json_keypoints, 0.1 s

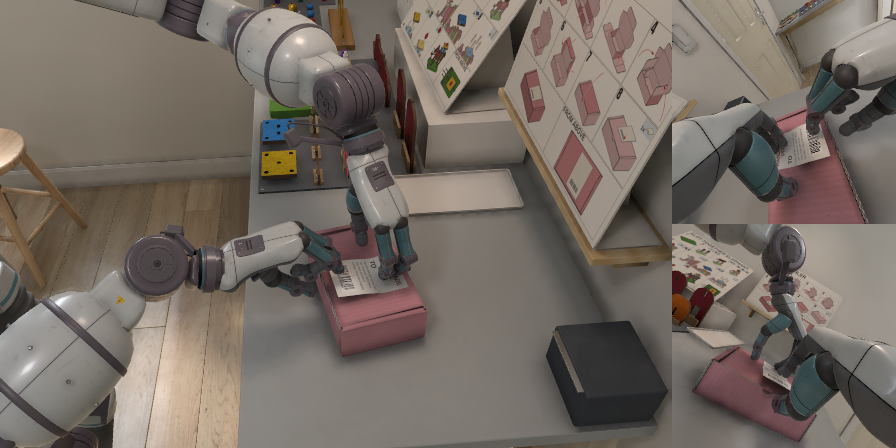R 557 -40 91, 60 12 -79, 78 13 61, 20, tips 21 30 153, 22 86 155, 9 54 93. L 647 10 87, -1 4 -100, -45 89 4, 56, tips 21 -20 153, 30 -98 155, 6 -95 154. Base. Camera 554 -675 775, 3 74 -67, 100 -7 -2
{"right": {"points": [484.6, -54.9, 185.4, 541.3, -43.0, 78.4, 572.5, -37.7, 103.0], "thumb": [21.0, 29.8, 153.4], "index": [22.4, 86.5, 155.0], "middle": [8.7, 54.2, 92.8]}, "left": {"points": [647.5, 4.4, 206.8, 629.5, 43.6, 88.5, 663.9, -24.5, 85.3], "thumb": [21.1, -19.9, 153.1], "index": [30.0, -98.1, 154.7], "middle": [6.0, -95.2, 154.5]}, "base": [0.0, 0.0, 0.000]}

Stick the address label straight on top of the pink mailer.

{"right": {"points": [499.5, -50.1, 186.5, 545.4, -41.1, 73.8, 581.7, -33.8, 97.8], "thumb": [21.0, 25.8, 153.4], "index": [21.4, 89.5, 155.0], "middle": [8.7, 54.7, 92.5]}, "left": {"points": [648.8, 4.2, 194.0, 628.3, 47.3, 77.3, 663.0, -21.7, 71.4], "thumb": [21.1, -20.1, 153.1], "index": [30.0, -92.1, 154.7], "middle": [5.8, -102.6, 156.6]}}
